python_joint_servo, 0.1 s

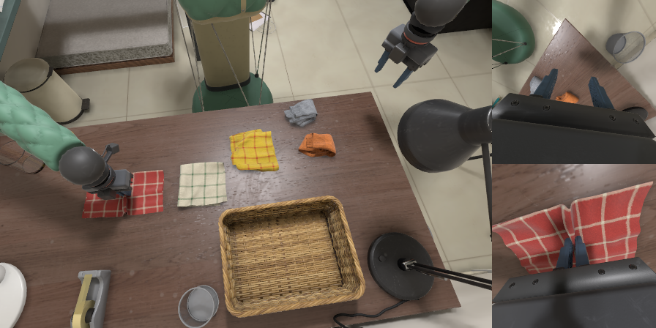R joints 98 66 -119 109 -94 68 -130, 689 -441 15, 0 0 -100, 14 99 0, 7. L joints 116 74 -120 129 92 -81 -16, 579 383 183, 0 0 -100, 93 37 0, 60. Torso joints 584. Base. Camera 989 -123 740, -39 8 -92, 22 97 -1
right.servo_j([1.703, 1.160, -2.081, 1.896, -1.649, 1.180, -2.262])
right.gripper.move(0.007)
left.servo_j([2.017, 1.292, -2.089, 2.243, 1.605, -1.421, -0.276])
left.gripper.move(0.060)
torso.move(0.584)
base.move(0.000, 0.000, 0.000)

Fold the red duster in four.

right.servo_j([1.701, 1.159, -2.082, 1.895, -1.650, 1.179, -2.262])
right.gripper.move(0.004)
